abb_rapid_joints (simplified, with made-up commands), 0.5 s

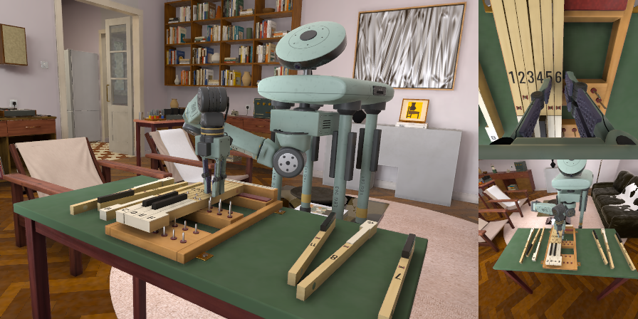R joints 64 106 -66 117 -62 104 -129, 596 -8 971, -5 0 -100, -16 99 1, 24. Torso joints 591. Base. Camera 1246 670 1229, -73 -66 -18, -67 74 4
MoveAbsJ [64.0,106.3,-66.2,117.5,-61.7,103.8,-129.0], v10, fine, tool0;
g_MoveTo 24.4;
Set_torso [591.4];
Set_base [0.0,0.0,0.0];

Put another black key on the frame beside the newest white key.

MoveAbsJ [56.4,115.4,-67.9,113.7,-55.1,98.3,-99.3], v150, fine, tool0;
